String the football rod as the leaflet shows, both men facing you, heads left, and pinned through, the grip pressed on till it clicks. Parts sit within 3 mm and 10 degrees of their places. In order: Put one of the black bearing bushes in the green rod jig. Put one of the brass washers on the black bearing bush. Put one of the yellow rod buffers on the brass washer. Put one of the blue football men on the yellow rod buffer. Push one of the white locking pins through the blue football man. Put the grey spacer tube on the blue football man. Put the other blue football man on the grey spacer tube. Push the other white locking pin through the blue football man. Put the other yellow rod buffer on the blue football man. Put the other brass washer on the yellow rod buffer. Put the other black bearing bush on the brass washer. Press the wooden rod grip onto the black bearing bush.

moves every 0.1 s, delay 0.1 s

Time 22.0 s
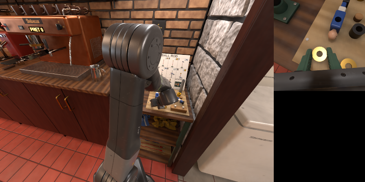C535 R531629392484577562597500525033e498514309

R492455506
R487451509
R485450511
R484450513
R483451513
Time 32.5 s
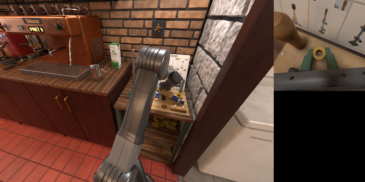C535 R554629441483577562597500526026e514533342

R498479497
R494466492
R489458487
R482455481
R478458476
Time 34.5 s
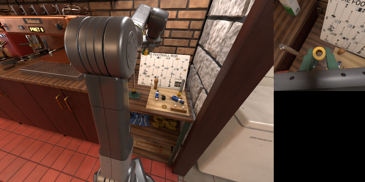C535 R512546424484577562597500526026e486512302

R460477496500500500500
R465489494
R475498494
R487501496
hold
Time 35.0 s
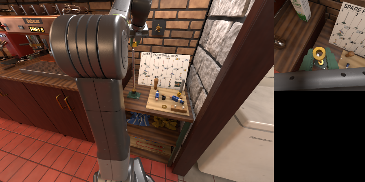C535 R495536423484577562597500526026e483511299

hold
hold
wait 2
R500500500
hold
hold
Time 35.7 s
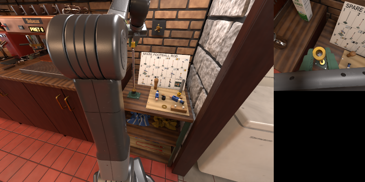C535 R494536423484577562597500526026e483511298

hold
R500505499
R500510498
R500513499
R500516499
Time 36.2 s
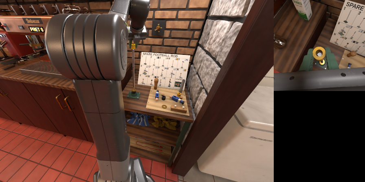C535 R494539423484577562597500526026e483511298

R500527499
R500539498
R500545498
R500549498
R500550498
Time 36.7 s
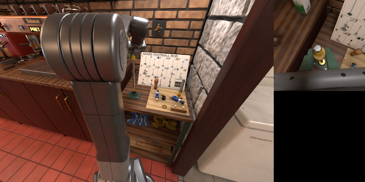C535 R494558423483577562597500526026e483511296

R500550498
R500550499
R500550499
R500550499
R500550499
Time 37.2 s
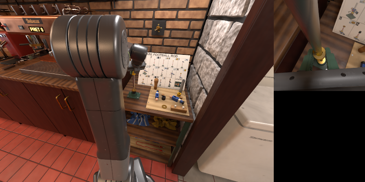C535 R494585423483577562597500526026e483511300

R500550499
R500549499
R500544499
R500538499
R500526498
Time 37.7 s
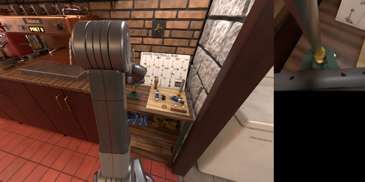C535 R494611423483577562597500526026e484513310

R500516498
R499507499
hold
R500500499
hold
R500500499500500500515
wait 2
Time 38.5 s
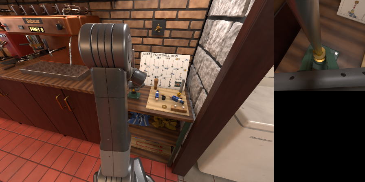C535 R494617423483576562597500526026e484515315

hold
hold
hold
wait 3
R502497491
R505496483
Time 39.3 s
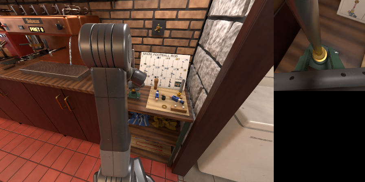C535 R494617423483577562597500526041e484515315

R514495475499503500500
R524496473498506500500
R536497478497510500500
R546500486496514500500
R551502491496516500500
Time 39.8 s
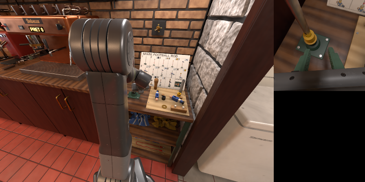C535 R504615412489578562598501517041e485512306

R552502492496516499500
R551502492495516499500
R548501492496516499500
R537501494497513499500
R525501495498508499500
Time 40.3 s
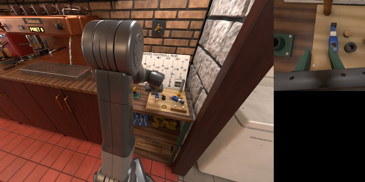C535 R531616407506583556599501489041e490513309

R513500497499504500500
R504499499
hold
hold
hold
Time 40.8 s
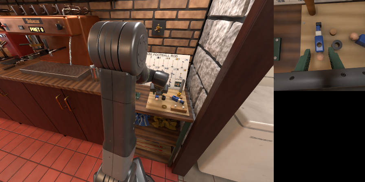C535 R538617406510584554598500481041e491514310

R500507503
R501515506
R501519508
R501517508
R501515506
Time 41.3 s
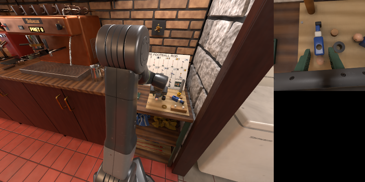C535 R539623409510584554598500481041e493515315

R500511505
R500506502
hold
hold
R499499499500500499460
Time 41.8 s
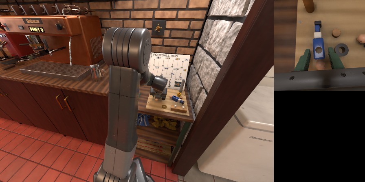C535 R539627411510584554598500481041e495517320

hold
hold
hold
hold
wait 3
R499490500
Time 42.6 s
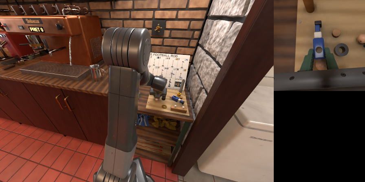C535 R539627411511584554598500481024e495517320

R498479500500501500500
R495464500500503500500
R491455501500506500500
R486450503500509500500
R482450504500511500500
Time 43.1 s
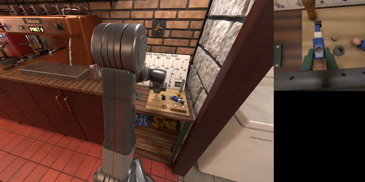C535 R537614411513584553597500476024e491514312

R481451504500511500500
R480451504501512500500
R480451505501512500500
R481451505500512500500
R481451504500512500500
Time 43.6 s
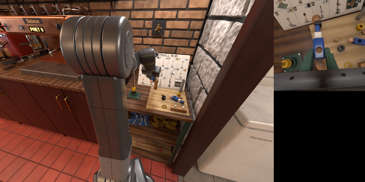C535 R527587414524584549590500456024e484511301

R480452504500512500500
R480452504500512500500
R481451505500512500500
R481451504500512500500
R480452504500512500500
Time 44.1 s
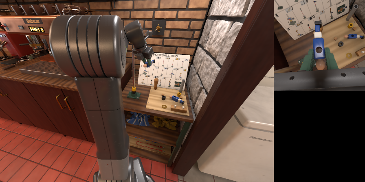C535 R517560416535584542577500437024e482511301

R479452504501512500500
R478455505501512500500
R470464506500513500500
R464476508500513500500
R467489508500510499500
